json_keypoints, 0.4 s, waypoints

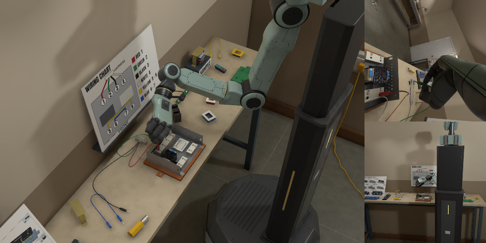R 335 450 158, 18 66 -73, -78 55 30, 0, tips 23 43 129, 25 64 131, 8 54 76, -13 52 67. Base. Camera -427 1306 1472, 40 -56 -73, -81 -59 0
{"arm": {"points": [313.8, 370.9, 246.0, 343.0, 444.1, 155.0, 327.4, 455.0, 161.0], "thumb": [22.6, 43.1, 128.7], "index": [24.9, 64.3, 131.0], "middle": [8.3, 53.9, 76.0], "ring": [-13.3, 51.8, 67.4]}, "base": [0.0, 0.0, 0.000]}

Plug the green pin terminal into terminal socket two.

{"arm": {"points": [317.1, 321.5, 231.6, 349.5, 409.4, 156.0, 331.4, 417.0, 159.7], "thumb": [23.6, 49.9, 125.5], "index": [26.0, 58.2, 127.8], "middle": [8.3, 54.1, 76.4], "ring": [-13.3, 51.9, 67.4]}}
